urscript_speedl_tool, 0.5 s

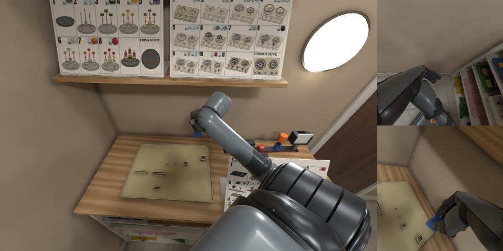R 41 454 480, 3 100 2, -40 -1 92, 8, tips 17 35 124, 25 61 124, 6 59 125, -13 42 57. L -358 931 -129, 41 60 69, 81 -59 3, 96, tips 17 13 122, 29 -106 123, 6 -107 125, -18 -107 121. Base. Head -40 42. Camera 1657, 0 67 74, 100 0 0

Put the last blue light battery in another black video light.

speedl(in_tool([-0.221, -0.062, -0.041, 0.03, -0.02, 0.47]), a=5) # right
rq_move(255) # right
set_thumb([0.000, 0.000, 0.000]) # right
set_index([0.000, 0.000, 0.000]) # right
set_middle([0.000, 0.000, 0.000]) # right
set_ring([0.000, 0.000, 0.000]) # right
speedl(in_tool([0.000, 0.000, 0.000, 0.00, 0.00, 0.00]), a=5) # left
rq_move(0) # left
set_thumb([0.000, 0.000, 0.000]) # left
set_index([0.000, 0.000, 0.000]) # left
set_middle([0.000, 0.000, 0.000]) # left
set_ring([0.000, 0.000, 0.000]) # left
set_base([0.000, 0.000, 0.000])
set_head([0.00, 0.00])
